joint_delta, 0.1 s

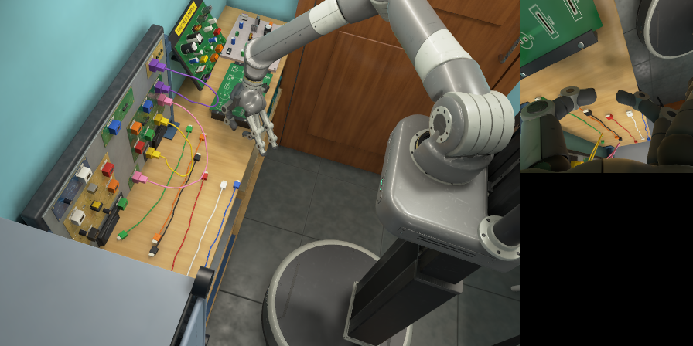R joints 64 84 46 86 140 -50 35, 561 -214 856, 4 30 -95, -91 40 9, 28, tips 0 -27 158, 30 125 157, 0 25 160, -30 125 157. Torso joints 984. Base. Camera 342 651 1946, 8 -56 -83, -95 -31 11

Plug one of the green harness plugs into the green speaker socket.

R438541524382541444490499t500500500i500499501m500500500r500500500 B500500500
